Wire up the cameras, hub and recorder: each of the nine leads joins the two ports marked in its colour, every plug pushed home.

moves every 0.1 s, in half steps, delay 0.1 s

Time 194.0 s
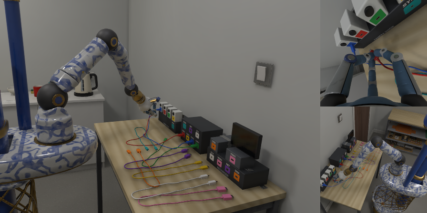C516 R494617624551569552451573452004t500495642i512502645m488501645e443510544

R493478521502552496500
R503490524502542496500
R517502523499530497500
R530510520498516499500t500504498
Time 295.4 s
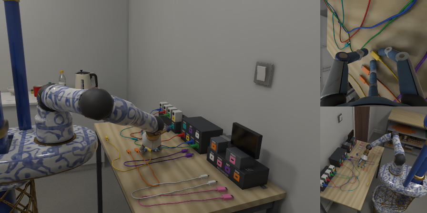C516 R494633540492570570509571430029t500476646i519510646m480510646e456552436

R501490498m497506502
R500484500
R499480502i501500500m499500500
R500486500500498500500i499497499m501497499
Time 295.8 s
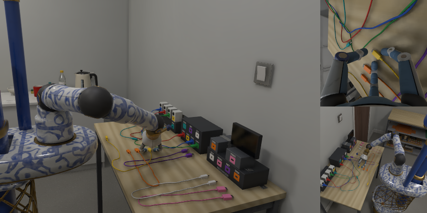C516 R494630539492571570509571430037t500476646i523516648m478516648e456551436

R500494500i498496499m501496499
hold
hold
R507490490500508500500e488498489
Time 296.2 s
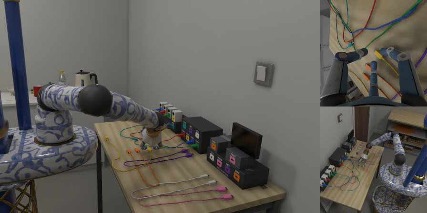C516 R494629539491571570510571430034t500476646i522513647m478513647e456550436

R516478474500516500500
R531468449500530500500
R548466426500546500500
R562476404500560500500e436450471
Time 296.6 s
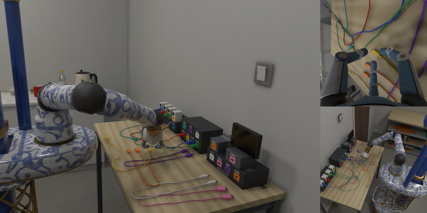C516 R498624533500571571500571429033t500476646i521512647m478512647e450546432

R574490388500570500500e440448480
R579496379500576500500e454440497
R581498380499578497500e473430517
R580500382499576497500e498426539
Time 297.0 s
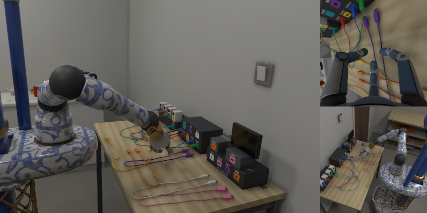C516 R515621510534571562466571438033t500476646i521512647m478512647e438534428

R579502383498574499500
R569508398498564499500
R558514415496554498500
R538516445496536498500e539476547
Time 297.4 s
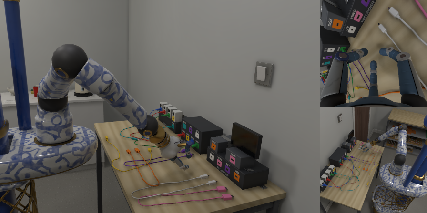C516 R532622485560571538439571464033t500476646i521512647m478512647e440522437

R522514471496520498500e528486533
R510508489498510499500
R504502497
hold
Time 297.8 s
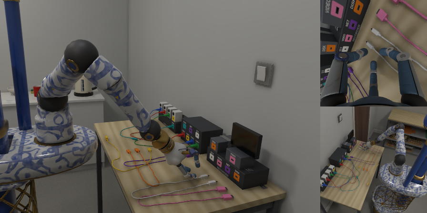C516 R538625477566570525434571475033t500476646i521512647m478512647e445519443

hold
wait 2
R499500502
hold
hold
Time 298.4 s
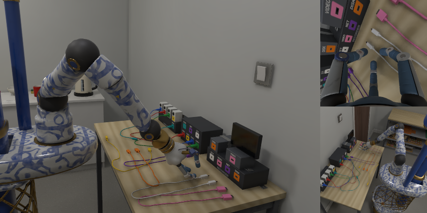C516 R537626477566571525434571475033t500476646i521512647m478512647e446519444

hold
R516504508500496500500
R533512519500494500500
R547520527500492500500
R553524528500492500500
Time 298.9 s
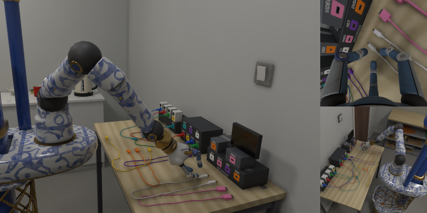C516 R541627479566571526434571474033t500476646i521512647m478512647e448521444

R537528519500494500500
R517528511
R504520505
R502510501
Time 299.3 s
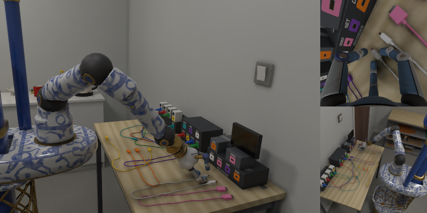C516 R549633483564571529435571471033t500476646i521512647m478512647e455529445

Rm500502500
R501506498
Rm500504501
Ri501503501
Ri501504501m500505501
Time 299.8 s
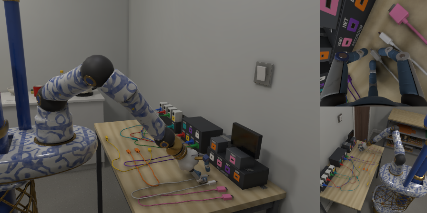C516 R549634483565571529436571471031t500476646i520510646m479509646e456530445

R499506497500496500500i501504502
R498508495500492500500t500502500i499502501m502503501
Rt500507500i494498501m507499501
R499508497t500511501i491497501m510498501
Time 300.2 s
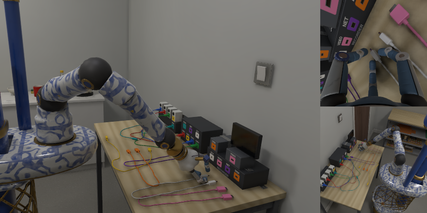C516 R549634483564570531437571469028t500477646i519509646m479508646e455531443

R500508500t500508501i494499501m508500501
Rt500504498i494499498m507500498
R500506500t500509495i488495494m513496494
Rt500513492i481492488m519493488
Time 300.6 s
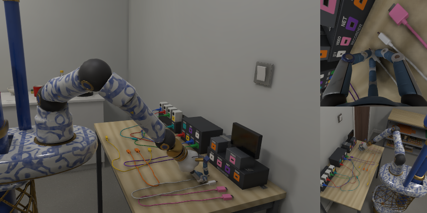C516 R549635483564570531437571469012t500486646i513504646m487504646e455532442

Rt500513494i481492489m519493489
Rt500510495i481493489
R498498499
R498492499
